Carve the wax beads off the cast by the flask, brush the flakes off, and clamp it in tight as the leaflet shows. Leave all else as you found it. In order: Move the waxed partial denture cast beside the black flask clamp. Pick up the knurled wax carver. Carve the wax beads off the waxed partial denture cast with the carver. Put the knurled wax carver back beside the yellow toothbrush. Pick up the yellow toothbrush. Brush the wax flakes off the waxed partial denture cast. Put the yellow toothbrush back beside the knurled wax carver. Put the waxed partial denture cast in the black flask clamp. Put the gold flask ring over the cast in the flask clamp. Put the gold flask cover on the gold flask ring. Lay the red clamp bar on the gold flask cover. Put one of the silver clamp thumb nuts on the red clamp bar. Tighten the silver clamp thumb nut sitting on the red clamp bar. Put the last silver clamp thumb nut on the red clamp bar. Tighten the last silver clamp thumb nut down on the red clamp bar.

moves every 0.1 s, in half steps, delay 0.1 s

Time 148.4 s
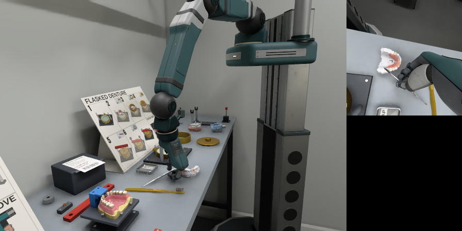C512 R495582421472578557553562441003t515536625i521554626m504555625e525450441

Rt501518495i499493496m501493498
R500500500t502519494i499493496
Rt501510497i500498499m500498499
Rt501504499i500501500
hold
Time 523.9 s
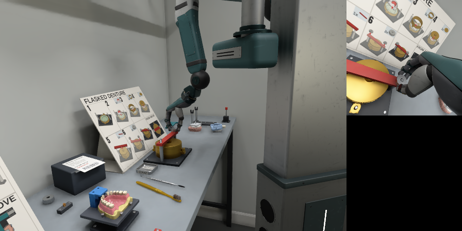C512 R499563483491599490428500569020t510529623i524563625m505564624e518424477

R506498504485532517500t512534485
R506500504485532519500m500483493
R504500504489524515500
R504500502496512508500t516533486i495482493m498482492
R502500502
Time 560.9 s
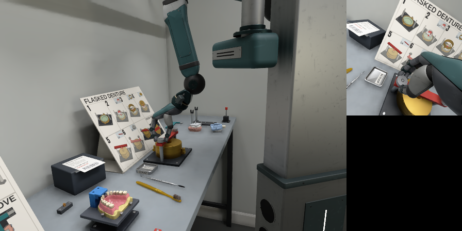C512 R486563449485596477417500555020t506530623i524562625m507566625e506427452

hold
hold
Rt512517495i498491497m500491497
Rt493501499i500501500m501500500
Rt488497499i501503500m501502500
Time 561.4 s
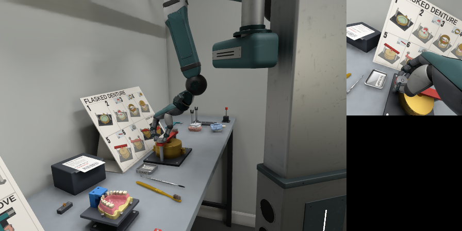C512 R486563449483595476418500558019t521530623i524562625m505566624e506427452

Rt489496499i501505500m500504500
R502500502t495493499i500509500m500508500
R500500502t500492501i499509501m500508501
Rt504495501i499505500m501503500
Rt505499501i500501500m501499500
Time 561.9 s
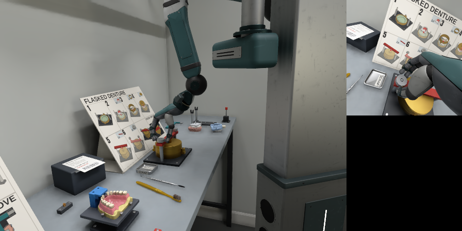C512 R486563450483595476419500558039t509520623i524573625m505575625e506427452

R500500498506490496500t504501501
R498500496521470489500
R496500496529456486500t502500500
R496498496533452486500t501500500
R498498494533450488500
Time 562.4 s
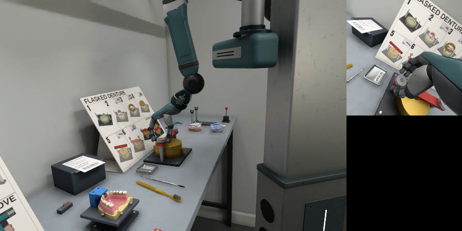C512 R486563450495599488408499538038t515520624i524573625m506573625e507424450

R500500492533450492500
R500500492532452494500
R500500494534452498500
R500500494534452502500
R504502492536452504500
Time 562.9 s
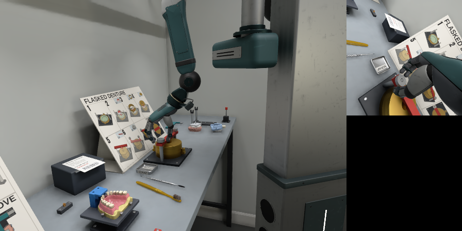C512 R486563449498598519400500493038t515520624i524573625m506573625e506423446

R504502492530462506500t500505500i500495500m500496500
R502502496516480503500
Rt500505500i500495500m500496500
Rt500504500i500495500m500496500
Rt500504500i500495500m500496500
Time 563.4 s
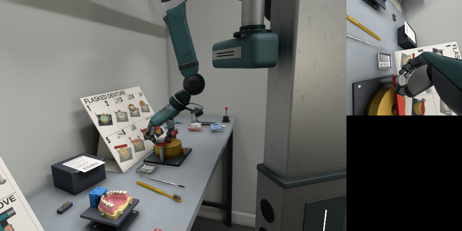C512 R486564449490593534404500471028t515525624i524568625m506569625e505426445

Rt500499500i500495500m500496500
Ri499501500m500496500
Rt501509498i499496499m500498499
Rt502524493i498490497m500493497
Rt504536486i498483494m499486493
R500498500494508500500t504537484i497481493m499484492
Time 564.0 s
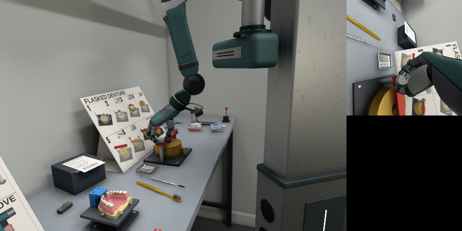C512 R486564449490593534404500471022t514528624i524565625m506565625e505426445

R498498502484520497500i497480493m499484493
R498498504478528495500t506536485
R498498504476530495500
R498498506478530497500t509537484
R500498506478530499500
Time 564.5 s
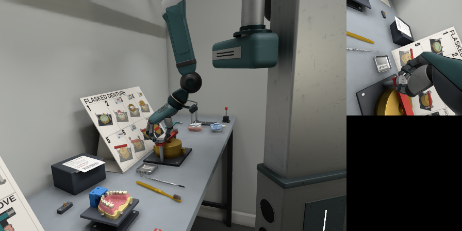C512 R486564449499598518400500494022t512528624i524563625m506565624e506423446

R500498506478532501500
R500498506478532501500
R500498506480532503500
R500498506480530505500
R500498506480530505500t512536484i497485494
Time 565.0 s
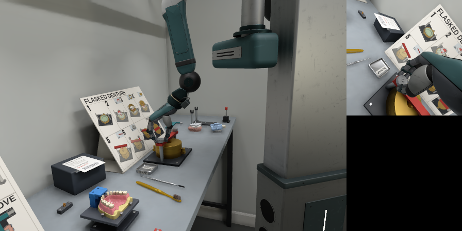C512 R486563449499600499402500522019t509529624i524561625m505565624e507423449

R502498506480532505500
R502498506480532507500t515536484m500483493
R502500506479532509500
R504500506479532511500t518535485m499482492
R504500506479532511500
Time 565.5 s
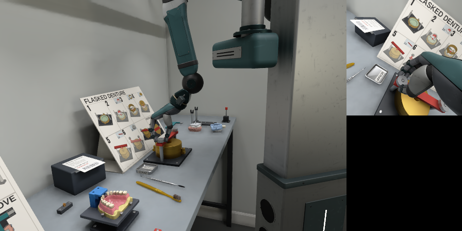C512 R486563449489598481413500549019t506530623i525561625m506566625e506425451

R504500506483524509500t520535484m499481491
hold
R502500506498506502500t522535484i496484493m500480491
hold
Rt523535484
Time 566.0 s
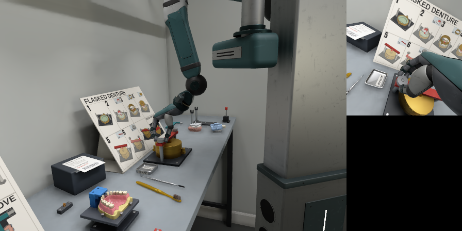C512 R486563449483596476418500557019t505530623i525561625m507567625e506427452

hold
Rt515527490i496487495m499484493
Rt507510498i498496498m499494498
Rt500499500i500501500m500501500
Rt500497500i500503500m500503500
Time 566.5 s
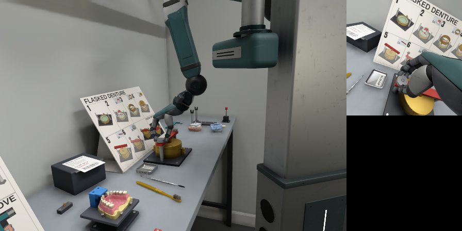C512 R486563449483596476418500557022t505529623i525563625m507568625e506427452

Rt501496500i500504500m500505500
Rt506487501i501514500m500512500
R500500500500500500500t509488501i499513500m500507500
Rt507493501i498508500m500503500
Rt504499500
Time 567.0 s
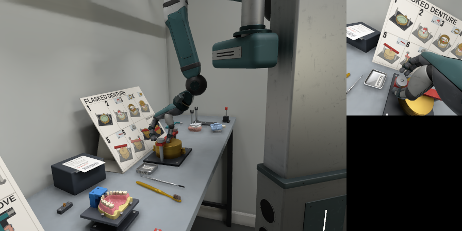C512 R486563450483595476419500558046t513516624i525577625m507577625e506427452

Rt502501500
Ri500499500
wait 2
R500472498506490498500t500488500i500513500m500512500
R498444492514480497500
R494440466518466495500
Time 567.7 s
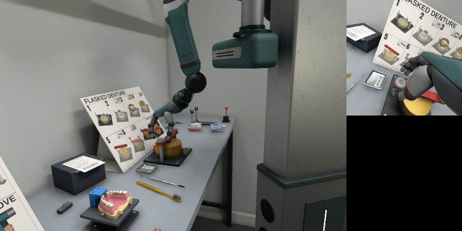C512 R486558449485597479415498552063t515509624i524586625m507586625e508421451

R490452433520454493500t501496500
R483464409518448493500
R482474399516448493500
R482480395516448493500
R484482399516450495500
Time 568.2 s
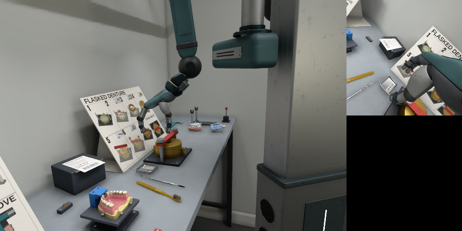C512 R482548428498600493400498509070t515504624i524589625m507589625e513408433

R489486417512460497500
R491490439508472498500
R496496466
R499498486500496500500
hold
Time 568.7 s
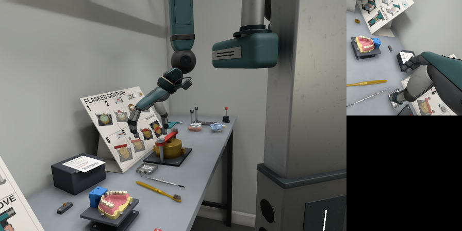C512 R480546415500600500401500487070t515504624i524589625m507589625e515406424

hold
hold
hold
hold
hold
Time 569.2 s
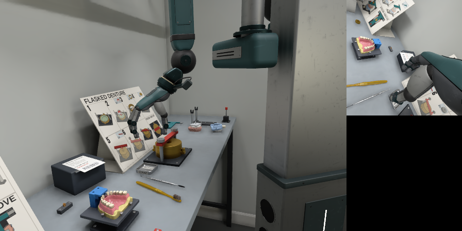C512 R480546415500600500401500487070t515504624i524589625m507589625e515406423

hold
hold
hold
hold
hold
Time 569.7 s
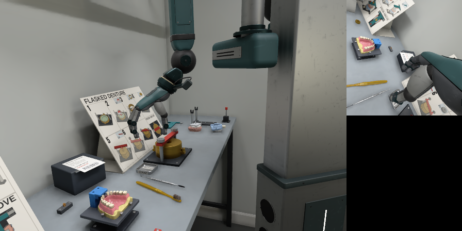C512 R480546415500600500401500487070t515504624i524589625m507589625e515406423

done
